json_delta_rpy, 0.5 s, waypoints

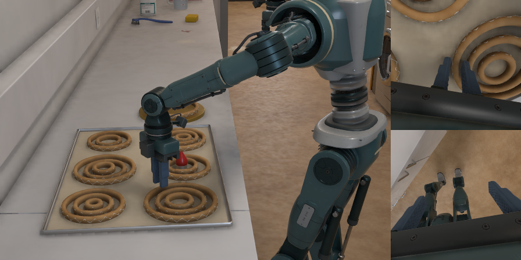R 314 -161 222, 0 0 -100, 0 -100 0, 110. L 237 592 36, 0 0 -100, -95 32 0, 20. Base. Camera -583 1612 689, 53 -76 -37, -82 -57 -1

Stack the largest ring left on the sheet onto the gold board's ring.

{"left": {"position": {"x": -1.4, "y": -0.8, "z": -7.9}, "rotation": {"roll": -0.1, "pitch": 0.2, "yaw": 0.0}}, "base": {"forward": -0.2, "left": 0.0, "turn_left": 0.0}}
